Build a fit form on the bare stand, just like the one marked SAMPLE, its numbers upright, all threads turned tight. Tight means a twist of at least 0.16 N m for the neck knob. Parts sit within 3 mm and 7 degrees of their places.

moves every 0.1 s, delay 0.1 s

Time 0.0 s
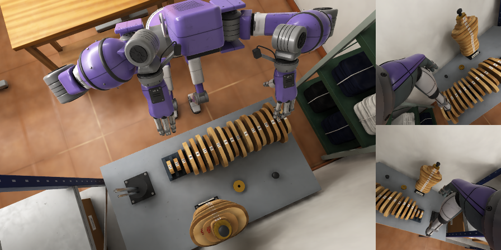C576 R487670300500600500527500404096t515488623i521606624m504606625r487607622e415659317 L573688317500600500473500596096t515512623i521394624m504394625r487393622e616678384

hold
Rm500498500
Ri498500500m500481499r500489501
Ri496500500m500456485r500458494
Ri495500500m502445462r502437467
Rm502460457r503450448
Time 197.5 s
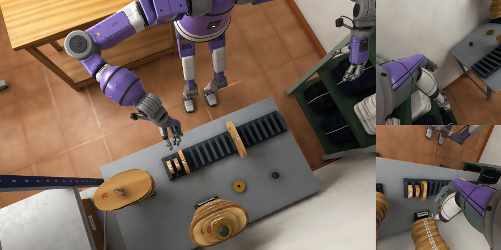C576 R491736286521552417544570556026t515526624i524567625m507567625r490540566e416677354 L654715364500600500470500596096t515512623i521394624m504394625r487393622e642661462

R543509508516512494500
R544509509516512493500
R544509509515512493500
R543508508515511493500
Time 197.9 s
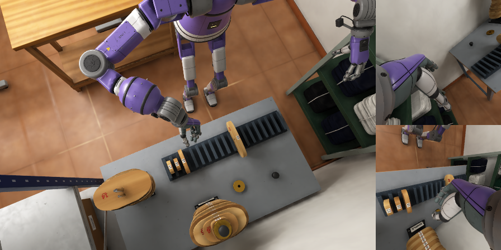C576 R508740290513569428560552561026t515526624i524567625m507567625r490540566e426685343 L654715364500600500470500596096t515512623i521394624m504394625r487393622e642661462

R543509508515511494500e530513478
R544509509515512494500
R544509508514512494500
R545511509515511493500
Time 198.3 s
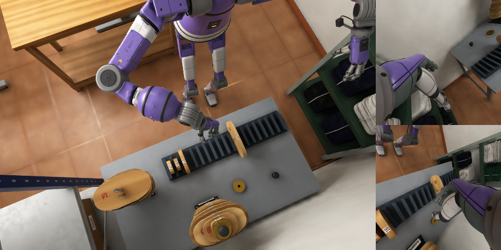C576 R526744294508582443573534559026t515526624i524567625m507567625r490540566e439692333 L654715364500600500470500596096t515512623i521394624m504394625r487393622e642661462

R545511508515511493500
R545512509515511493500
R546514509515511494500
R545517508514511494500e535516494
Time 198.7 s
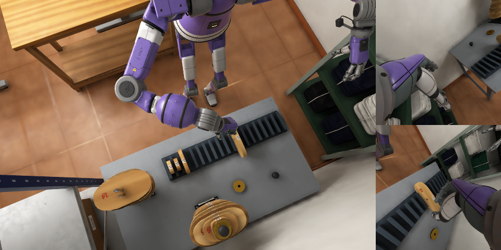C576 R545750299508592461585514551026t515526624i524567625m507567625r490540566e454699328 L654715364500600500470500596096t515512623i521394624m504394625r487393622e642661462

R537519505511509495500
R523519502507506496500
R510514501
R503507500
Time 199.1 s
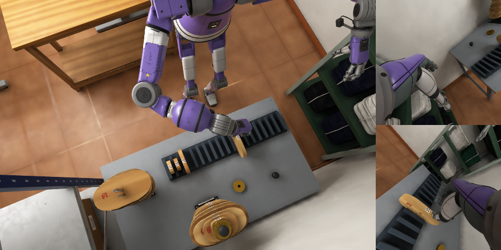C576 R560757302510597476591501541026t515526624i524567625m507567625r490540566e466705327 L655715364500600500470500596096t515512623i521394624m504394625r487393622e642661462

hold
R500500500500500500500
R500500500
R500505500
R500513499
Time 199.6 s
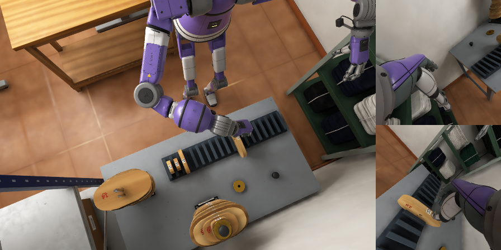C576 R561759302510597476591500541026t515526624i524567625m507567625r490540566e467706327 L654715364500600500470500596096t515512623i521394624m504394625r487393622e642661462

R500519499
R501519498i500501500
R501519498t500505500i500496500m500495500
R501519498t500504500i500496500
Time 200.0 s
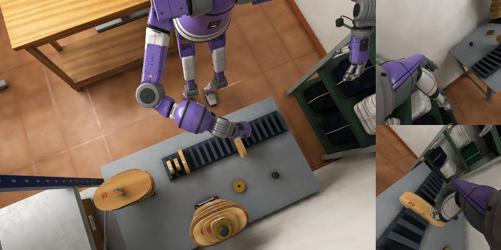C576 R561765302510597477591500541026t515526624i524567625m507567625r490540566e468709329 L654715364500600500470500596096t515512623i521394624m504394625r487393622e642661462

R501518497t500504500m500495500
R501515497t500503500i500496500m500495500
R501512498t500503500m500495500
R500508499t500498500i500496500m500501500
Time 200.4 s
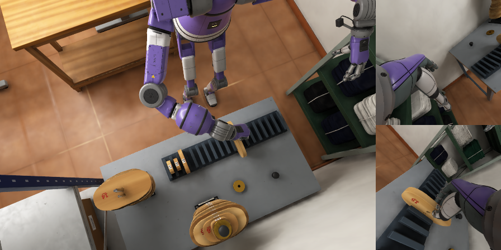C576 R561773301510597477591500541017t515530624i524563625m507562625r490540566e470712330 L654715364500600500470500596096t515512623i521394624m504394625r487393622e642661462

R500505499i500496500
R500502500t500507498i500499499m500496498
R500501500t501518495i499495498m499490497r500500498
Rt502526491i498491496m499487495r500500497
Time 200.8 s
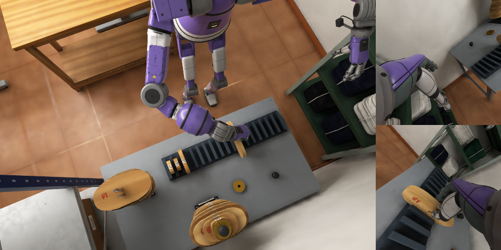C576 R562775300511597476591500541017t515529624i524560625m507561625r490540566e471713331 L654715364500600500470500596096t515512623i521394624m504394625r487393622e642661462

R500494500t503525491i498489496m499487495
R500486500m499487494r500500497
R499473499498497503500r500500497
R497465498497493507500
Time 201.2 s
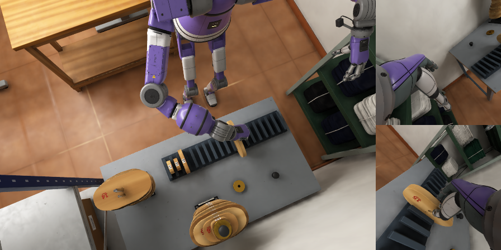C576 R562773301510597476591500541013t515533624i524560625m506560625r490541563e470712330 L654715364500600500470500596096t515512623i521394624m504394625r487393622e642661462

R495463497495489510500i498489496r500500497
R491468497494487512500
R489473496493486512500
R488477496492486512500r500501498
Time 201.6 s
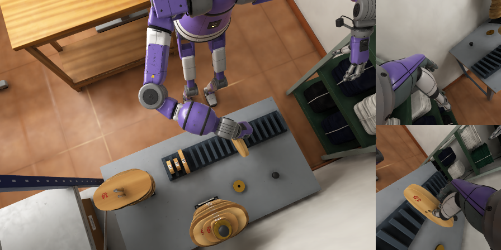C576 R559759299502596470584514552013t515533624i523560625m506560625r490541559e471703325 L655715364500600500470500596096t515512623i521394624m504394625r487393622e642661462

R486480495491486512500
R484479494491486511500
R481477493491486511500t502523491r500501499e496477492
R480478493490486510500
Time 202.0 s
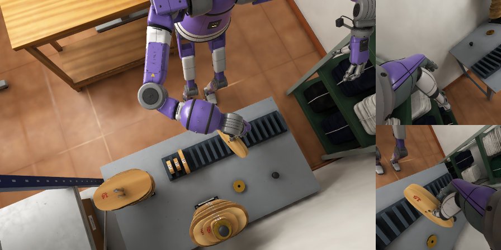C576 R553750296494591458568535565013t516533624i523560625m506560625r490542557e472695321 L655715364500600500470500596096t515512623i521394624m504394625r487393622e642661462

R479479492489486510500
R478479492489486509500
R477479492489487508500
R476479492488487508500
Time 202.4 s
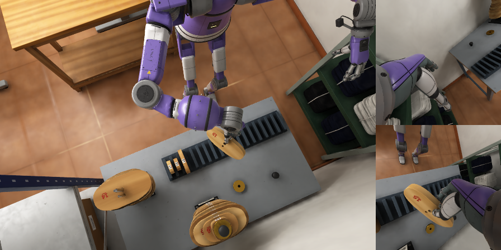C576 R544740293493582443548553570013t516533624i523561625m506560625r490542556e469687319 L654715364500600500470500596096t515512623i521394624m504394625r487393622e642661462

R474479491487486508500
R473479491487486507500
R473479490488486506500
R473478489487487505500
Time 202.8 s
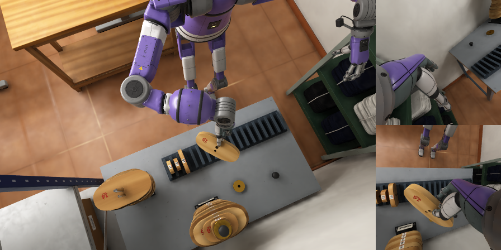C576 R534731288498570428529569566013t516533624i523561625m506560625r490542556e460681320 L655715364500600500470500596096t515512623i521394624m504394625r487393622e642661462

R471478489487487504500
R470478489486486504500
R468476488486486504500
R467475488486486503500e464487521
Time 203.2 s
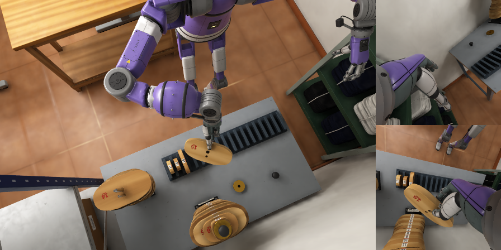C576 R524723284507557418514580558013t516533624i523561625m506560625r490542556e448677324 L655715364500600500470500596096t515512623i521394624m504394625r487393622e642661462

R466474487486487502500t501523491r500501499e461487526
R464473486486487501500
R462471484486486500500
R459469483485486499500
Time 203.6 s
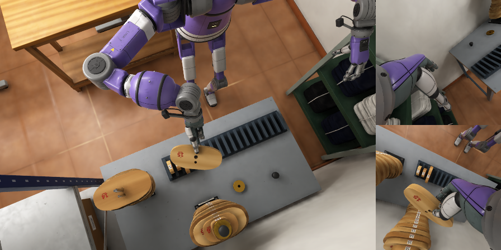C576 R509710277525538411500592539013t515533624i523561625m506560625r490543556e432672334 L655715364500600500470500596096t515512623i521394624m504394625r487393622e642661462

R458468483486487499500
R457468482487488499500
R455469480488488498500
R453472480489489498500
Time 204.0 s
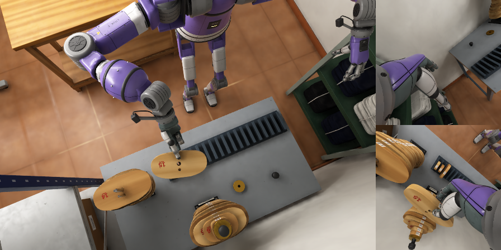C576 R493697270542520412496598520013t515533624i523561625m506560625r490543555e418669350 L654715364500600500470500596096t515512623i521394624m504394625r487393622e642661462

R451478479490490498500
R448482478491491498500
R446489477492492498500
R447494477492493498500
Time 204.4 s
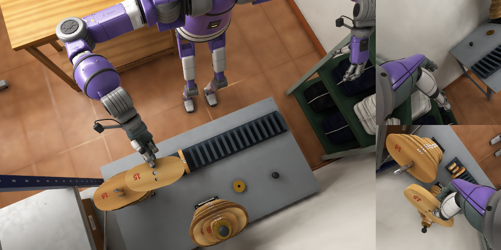C576 R473687261556507417498600507013t515533624i523561625m506560625r490543555e411668362 L654715364500600500470500596096t515512623i521394624m504394625r487393622e642661462

R447500477494495498500t500523491m500486493
R449505478496496499500
R456508481
R468507487498499500500
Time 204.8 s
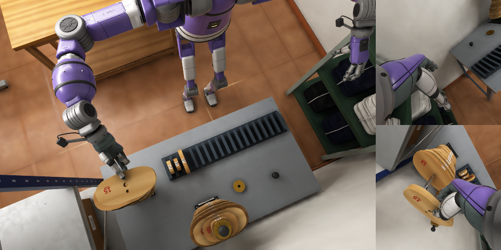C576 R452686251562498422501600499013t515533624i523560625m507560625r490543555e411668363 L654715364500600500470500596096t515512623i521394624m504394625r487393622e642661462

R482505492
R492502497
hold
hold
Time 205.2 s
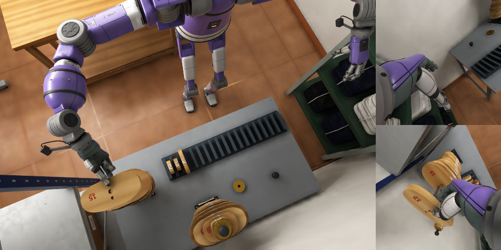C576 R442688247563497422501600497013t515533624i523560625m508560625r490543555e412669360 L654715364500600500470500596096t515512623i521394624m504394625r487393622e642661462

R501500500
R501503500501500501500
R501507500502499501500
R501512500
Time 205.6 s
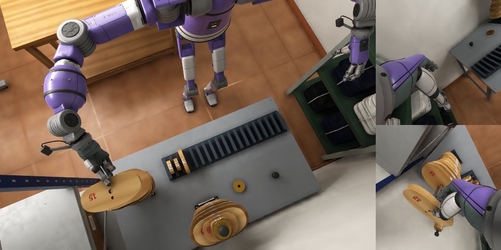C576 R443689247563498422500600498013t515533624i523560625m508560625r490543555e412669360 L654715364500600500470500596096t515512623i521394624m504394625r487393622e642661462

R500515500
R500516500
R500516500
R500516500
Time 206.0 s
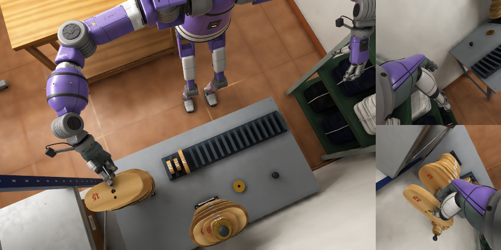C576 R443695247563499423500600499013t515533624i523560625m508560625r490543555e413670360 L654715364500600500470500596096t515512623i521394624m504394625r487393622e642661462

R500515500t501517494i499492497m498489495
R500513500t500506498i500497499m499496498
R500510500t500499500i500501500m500501500
R500506500t500499500i500502500
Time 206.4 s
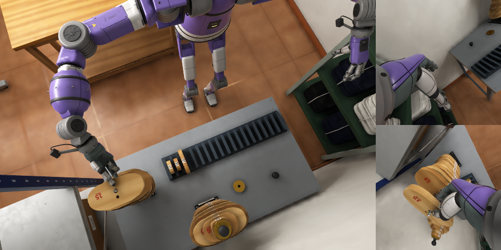C576 R443701247563499423500600499014t515531624i524560625m507560625r490543555e413671360 L654715364500600500470500596096t515512623i521394624m504394625r487393622e642661462

Rt500499500i500502500m501502500
R501500500t500498500i500502500m501502500
Rt500495500i500506500m500507500r500499502
R500500500t500492500i500511500m500512499r500499505
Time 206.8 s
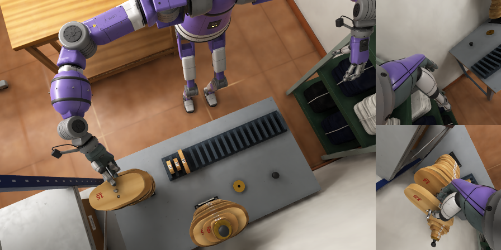C576 R443702247563499423500600499020t515529624i524564625m508563625r490543555e413671359 L654715364500600500470500596096t515512623i521394624m504394625r487393622e642661462

Rt500493500i499511500m499511499r500499505
Ri499509500m499504500r500499505
Rr500499505
R500504501i500499500m499497500r500499504
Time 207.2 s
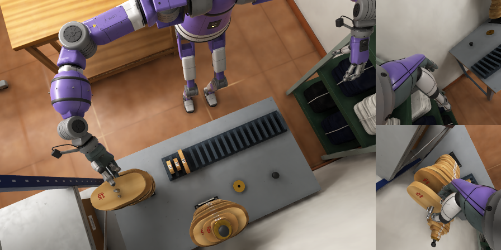C576 R443702247563499423500600499040t515522624i523577625m507575625r490542562e413671359 L654715364500600500470500596096t515512623i521394624m504394625r487393622e642661462

R500510501i501496500m499497500r500499503
R499512503i501495500m499497500
R497510507
R496510510501499500500
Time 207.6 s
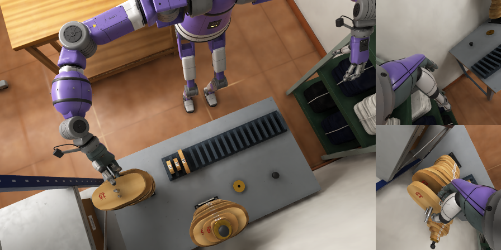C576 R442705248563499423500600498035t515521624i524573625m506569625r490540566e413671360 L655715364500600500470500596096t515512623i521394624m504394625r487393622e642661462

R495509512
R495508512m500505500
R495508512m501506500
R495505514502501500500m501508501
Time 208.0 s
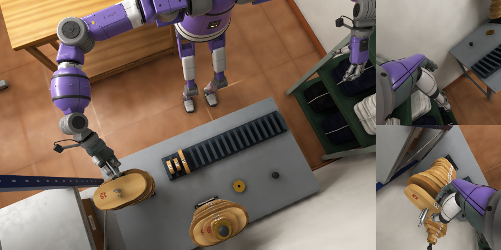C576 R440708253564499423500600499035t515521624i524572625m506569624r490540566e411671363 L654715364500600500470500596096t515512623i521394624m504394625r487393622e642661462

R494500518503502499500i500501500m501502501
R498500524506505497500t500505500m500496500
R505505527511508494500m500495500
R513510524514509493500m500495500
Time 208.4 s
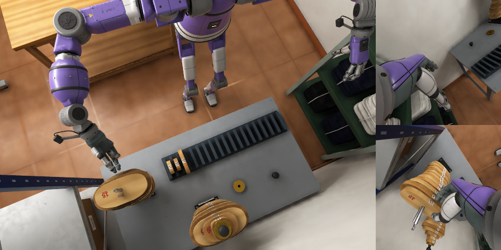C576 R439709261560503420503600506034t515524624i524574625m507571625r490540566e408668370 L654715364500600500470500596096t515512623i521394624m504394625r487393622e642661462

R518514518515510493500t500502500i499498500m500499500
R521515514514510493500t500499500i499500500
R522516513514510493500t500501500i500496500m500498500
R522516512515511492500i500496500m500498500
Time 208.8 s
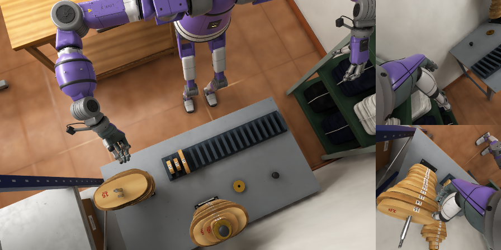C576 R446715268549515414515596525030t515526624i523573625m507569625r490540566e407665374 L655715364500600500470500596096t515512623i521394624m504394625r487393622e642661462

R522516511515511492500t500501500
R521515510515510492500t500502500i500499500m500499500
R521516510515510493500t501511497i500496499m500494498r500500499
R521516508515510493500t500499500i500498500m499500500r500500501
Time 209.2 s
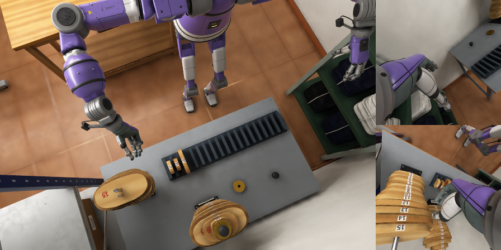C576 R454722273538529412530586541025t515528624i523569625m506566625r490540566e408665372 L654715364500600500470500596096t515512623i521394624m504394625r487393622e642661462

R521516508515511493500m500502501r500500501
R522516507515511492500t499494502m500503501
R521515506514511492500
R521516505514510493500
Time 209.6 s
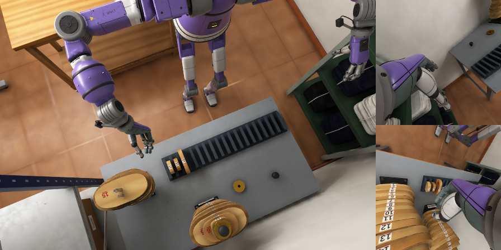C576 R462729276528544415545572552026t515527624i523567625m506567625r490540566e409668368 L654715364500600500470500596096t515512623i521394624m504394625r487393622e642661462

R521516504515510493500
R521516503515510493500
R521516503515511492500
R521517502514511493500
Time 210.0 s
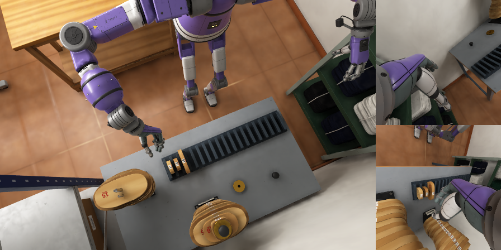C576 R471737278521559422560556558026t515527625i523567625m506567625r490540566e412673361 L654715364500600500470500596096t515512623i521394624m504394625r487393622e642661462

R522517501514511493500
R521517500514510493500
R521517500515510492500e512511482
R521518499515510492500
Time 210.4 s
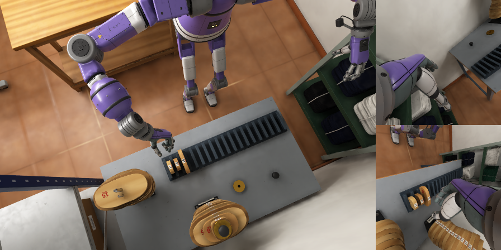C576 R480744279516572433573537557026t515527625i523567625m506567625r490540566e416679355 L654715364500600500470500596096t515512623i521394624m504394625r487393622e642661462

R522518498514511493500
R522519498514511493500
R521520498514511492500
R520522497514510492500
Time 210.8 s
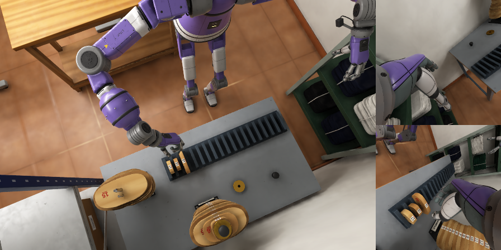C576 R489752279515584447585517551026t515527625i523567625m506567625r490540566e422684348 L654715364500600500470500596096t515512623i521394624m504394625r487393622e642661462

R519523496514509493500
R516520495510507495500
R510518495506505497500
R504512496
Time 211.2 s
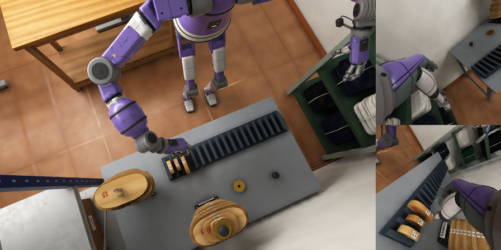C576 R496761278517590460591501542026t515527625i523567625m506567625r490540566e429691342 L655715364500600500470500596096t515512623i521394624m504394625r487393622e642661462

hold
R500500499
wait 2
R501507498
R502518495
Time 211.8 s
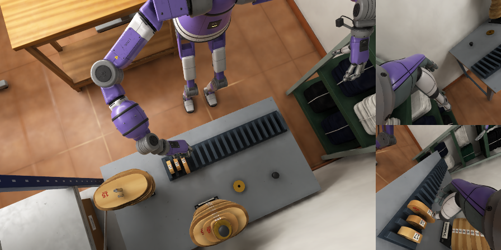C576 R497764277517591461591500540026t515527625i523567625m506567625r490540566e431693341 L654715364500600500470500596096t515512623i521394624m504394625r487393622e642661462

R504525493
R504525491
R504520492
R503516494t500503499m500499500
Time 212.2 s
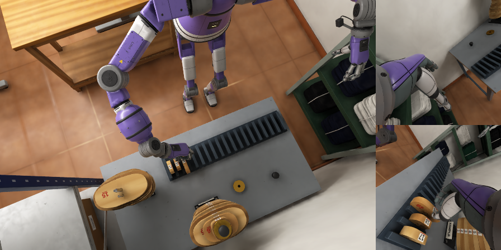C576 R498772275517591461591500541026t515527625i523567625m506567625r490540566e436698339 L654715364500600500470500596096t515512623i521394624m504394625r487393622e642661462

R502511496t500507499i500496500m500495500
R501508496t500506500
Ri500496500m500495500
R499501499t500498500i500496500m500499500
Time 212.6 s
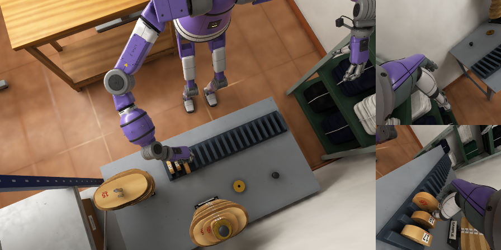C576 R499778273517591461591500540017t515531624i523564625m506563625r490540566e440702337 L654715364500600500470500596096t515512623i521394624m504394625r487393622e642661462

Ri500496500
Ri500495500m500501500
Rt501510498i500499499m500496499r500500499
Rt502520495i499495498m500492497r500500497
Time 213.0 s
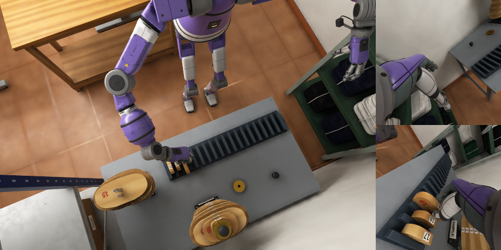C576 R499778272517591461591500541018t515529624i524560626m506562625r490540566e440702337 L654715364500600500470500596096t515512623i521394624m504394625r487393622e642661462

R499495503t503527490i498490496m499488495
R497487507m499488494r500500497
R494475513500499501500i498487495m499487494r500500497
R492465519499497503500t502523491r500500497
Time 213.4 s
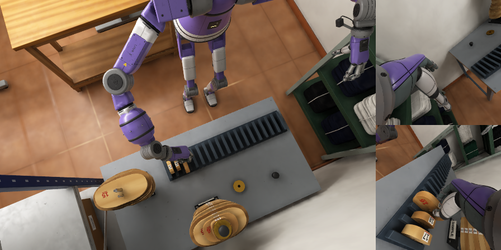C576 R498776274517591461591500540013t515534624i524562625m506561625r490540563e438700338 L654715364500600500470500596096t515512623i521394624m504394625r487393622e642661462

R492465518497493506500r500500497
R495471514495489509500
R496478509494487512500r500501497
R497480505493486512500
